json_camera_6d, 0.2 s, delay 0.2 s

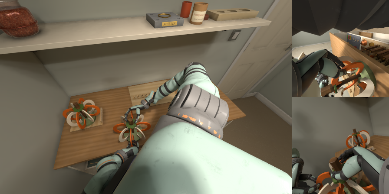R -87 139 637, -24 91 -34, -97 -20 15, 39, tips 13 13 104, 17 65 105, 3 65 105. L -77 263 606, -15 -10 98, -98 12 -14, 1, tips 11 -30 105, 17 -44 104, 1 -43 105. Base. Head -57 49. Camera 746, 0 -65 -76
{"right": {"position": [-0.087, 0.139, 0.637], "rotation": [-0.073, -0.367, -0.927, -0.968, -0.196, 0.154], "gripper": 0.039, "thumb": [0.013, 0.013, 0.104], "index": [0.017, 0.065, 0.105], "middle": [0.003, 0.065, 0.105]}, "left": {"position": [-0.077, 0.263, 0.606], "rotation": [0.108, 0.987, 0.119, -0.983, 0.124, -0.137], "gripper": 0.001, "thumb": [0.011, -0.030, 0.105], "index": [0.017, -0.044, 0.104], "middle": [0.001, -0.043, 0.105]}, "base": [0.000, 0.000, 0.000], "head": [-0.994, 0.855]}

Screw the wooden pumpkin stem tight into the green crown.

{"right": {"position": [-0.089, 0.138, 0.636], "rotation": [0.028, -0.356, -0.934, -0.996, 0.068, -0.056], "gripper": 0.039, "thumb": [0.013, 0.012, 0.105], "index": [0.018, 0.065, 0.105], "middle": [0.003, 0.066, 0.105]}, "left": {"position": [-0.077, 0.263, 0.606], "rotation": [0.109, 0.987, 0.120, -0.983, 0.126, -0.137], "gripper": 0.000, "thumb": [0.012, -0.046, 0.099], "index": [0.017, -0.039, 0.103], "middle": [0.004, -0.033, 0.100]}, "base": [0.000, 0.000, 0.000], "head": [-0.993, 0.855]}
